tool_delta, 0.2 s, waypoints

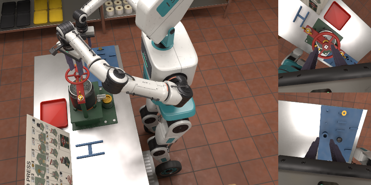R -312 1270 1215, 0 100 0, 99 0 15, 38. L -291 1052 867, 0 100 0, -83 0 56, 47. Base. Camera 1409, 1 82 57, 100 -1 0

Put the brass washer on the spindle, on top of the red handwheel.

R543529518500500491500 L513472488500500500500
